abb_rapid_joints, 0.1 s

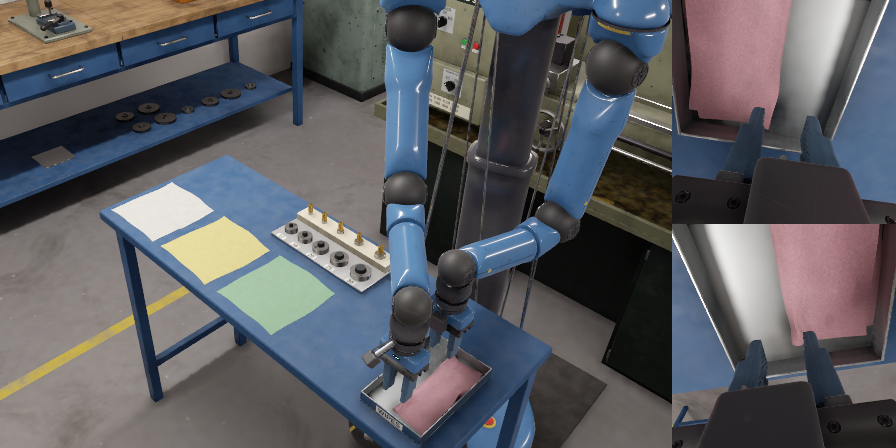R joints -24 29 62 -3 -87 -137, 603 -5 52, 5 -2 -100, 31 95 0, 36. L joints -28 4 97 -1 -100 9, 446 41 52, 0 1 -100, -32 -95 -1, 36. Torso joints 795. Base. Camera 1489 252 1141, -73 -34 -59, -44 90 3
T_ROB_R: MoveAbsJ [-24.2,29.0,61.7,-3.1,-87.0,-137.5], vmax, fine, tool0;
T_ROB_R: g_MoveTo 36.1;
T_ROB_L: MoveAbsJ [-27.7,3.6,97.4,-1.1,-99.8,9.0], vmax, fine, tool0;
T_ROB_L: g_MoveTo 36.0;
Set_torso [795.4];
Set_base [0.0,0.0,0.0];

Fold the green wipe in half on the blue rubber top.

T_ROB_R: MoveAbsJ [-23.5,27.5,68.9,-3.1,-91.8,-138.2], vmax, fine, tool0;
T_ROB_R: g_MoveTo 44.1;
T_ROB_L: MoveAbsJ [-28.7,4.3,100.9,-1.1,-104.1,9.9], vmax, fine, tool0;
T_ROB_L: g_MoveTo 44.0;
Set_base [0.1,0.1,0.0];
